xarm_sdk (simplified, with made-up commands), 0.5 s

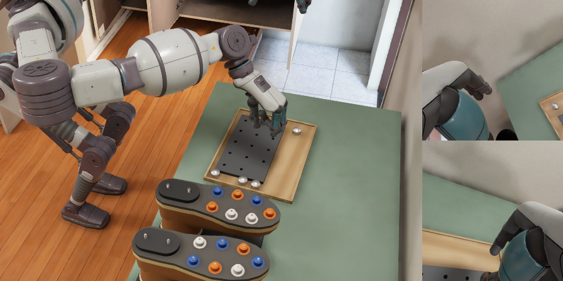R 796 -323 148, 0 1 -100, 90 -43 0, 18, tips 21 31 153, 23 83 154, 9 54 92. L 760 -24 346, 0 0 -100, -100 0 0, 119, tips 22 14 152, 30 -130 154, 6 -130 154. Base. Camera 922 -1332 1052, -19 70 -69, 97 26 0
right.set_servo_cartesian([795.9, -323.3, 147.5, -179.9, -0.6, 64.2])
right.set_gripper_position(126)
right.move_thumb(21.5, 30.9, 152.8)
right.move_index(22.8, 83.4, 154.2)
right.move_middle(8.6, 54.3, 91.9)
left.set_servo_cartesian([760.3, -24.5, 346.3, 179.9, 0.1, -90.0])
left.set_gripper_position(850)
left.move_thumb(21.5, 13.6, 151.9)
left.move_index(29.9, -129.7, 153.6)
left.move_middle(5.8, -130.2, 154.5)
base.move(0.0, 0.0, 0.0)

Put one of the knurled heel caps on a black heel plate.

right.set_servo_cartesian([846.2, -222.1, 96.4, -180.1, -0.6, 48.2])
right.set_gripper_position(127)
right.move_thumb(21.6, 31.1, 152.9)
right.move_index(22.9, 85.3, 154.3)
right.move_middle(8.3, 54.3, 92.6)
left.set_servo_cartesian([760.1, -24.2, 346.0, 179.9, 0.0, -90.0])
base.move(0.1, -0.1, 0.0)
